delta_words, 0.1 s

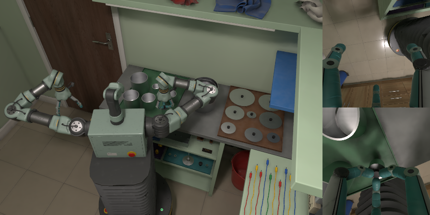R -20 1285 1181, 0 100 0, 17 0 -99, 13, tips 0 -14 131, 13 8 131, -12 7 131. L -623 1209 1136, 0 100 0, 100 0 0, 142, tips 0 82 147, 71 -41 147, -71 -41 147. Base. Camera 1351, -2 74 68, 100 3 0

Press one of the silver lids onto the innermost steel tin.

R right 10 up 38 away 18 ccw 1 close 13t500505497i492496495m508496495 L right 0 tipaway 0
